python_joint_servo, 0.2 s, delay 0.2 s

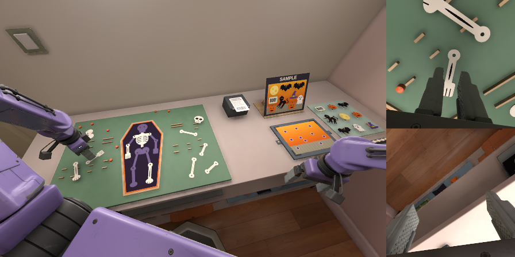R joints 162 24 -3 127 -25 -44 31, 399 -304 898, 0 0 -100, 0 100 0, 94. L joints 162 31 -48 116 -2 -35 -57, 295 552 848, 0 0 -100, 37 93 0, 22. Torso joints 697. Base. Head 16 50. Camera 124 21 1409, 61 18 -77, 28 -96 0
right.servo_j([2.823, 0.413, -0.045, 2.216, -0.434, -0.774, 0.545])
right.gripper.move(0.094)
left.servo_j([2.825, 0.540, -0.832, 2.017, -0.040, -0.607, -1.003])
left.gripper.move(0.022)
torso.move(0.697)
base.move(0.000, 0.000, 0.000)
head.move(0.286, 0.877)

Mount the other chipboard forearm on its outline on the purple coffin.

left.servo_j([2.779, 0.585, -0.816, 2.004, -0.065, -0.553, -1.021])
